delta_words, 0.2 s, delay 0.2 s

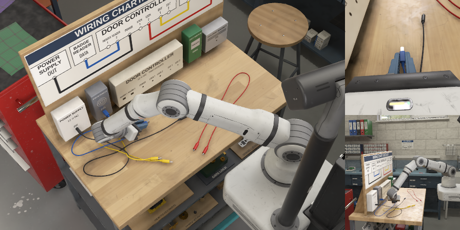R -157 1486 1014, 58 60 55, 68 1 -73, 12. Base. Camera 1517, -2 81 58, 100 3 0

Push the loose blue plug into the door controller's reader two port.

R left 11 up 41 away 2 tipnear 7 ccw 9 tipleft 14 close 12 B500500500
